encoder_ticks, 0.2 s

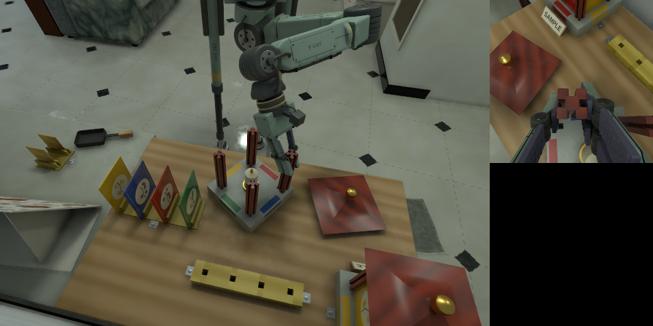R joints -53 109 79 115 102 93 -94, 760 10 214, 48 28 -83, 52 -86 1, 22. Torso joints 619. Base. Camera 1129 -158 724, -60 9 -79, 13 99 2
1442,3288,2952,3361,3208,3110,977,22,619,0,0,2048

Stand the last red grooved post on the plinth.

1425,3289,2957,3423,3197,3139,887,0,618,0,0,2048
